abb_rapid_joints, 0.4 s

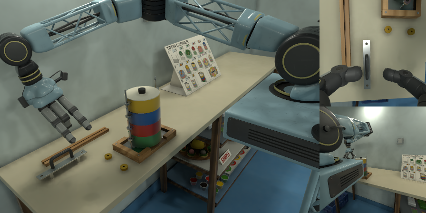R joints -3 72 71 79 -68 91 -101, 658 428 175, -7 -25 -96, -100 4 6, 35, tips 0 -30 158, 30 125 157, 0 28 160, -30 124 157. Torso joints 557. Base. Camera -72 759 592, 59 -67 -45, -76 -64 -4
MoveAbsJ [-3.1,72.0,71.5,79.4,-67.5,91.2,-101.5], vmax, fine, tool0;
g_MoveTo 34.9;
Set_thumb [0.0,-30.2,158.0];
Set_index [30.3,124.7,156.7];
Set_middle [0.0,27.9,160.1];
Set_ring [-30.3,124.4,157.3];
Set_torso [557.1];
Set_base [0.0,0.0,0.0];

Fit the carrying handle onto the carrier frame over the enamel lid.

MoveAbsJ [-7.0,74.9,67.8,76.0,-70.3,89.5,-104.7], vmax, fine, tool0;
g_MoveTo 34.6;
Set_thumb [0.0,-30.4,157.9];
Set_index [30.3,124.1,157.5];
Set_middle [0.0,28.0,160.0];
Set_ring [-30.3,124.8,157.4];
